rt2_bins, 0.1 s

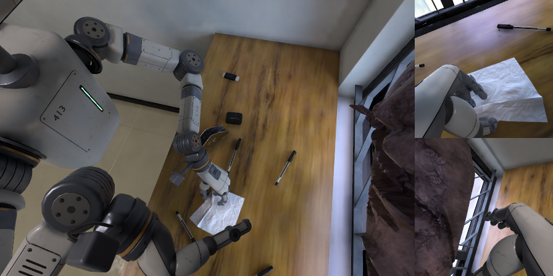R 531 -202 390, 86 36 -37, 21 -90 -38, 96, tips 15 -12 123, 21 106 124, 4 106 125, -13 107 122, -28 104 102. L 436 -65 16, -5 -39 -92, -100 9 2, 20, tips 15 -23 124, 15 -72 126, 6 -44 74, -10 -40 66, -21 -39 60. Camera 497 -174 730, -17 40 -90, 96 28 -6

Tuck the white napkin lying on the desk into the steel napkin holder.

0 128 128 128 128 128 128 0 128 128 128 128 128 128 128 128 128 128 128 128 128 128 128 128 128 128 128 128 128 219 128 126 128 128 130 128 128 128 128 128 128 128 128 128 128
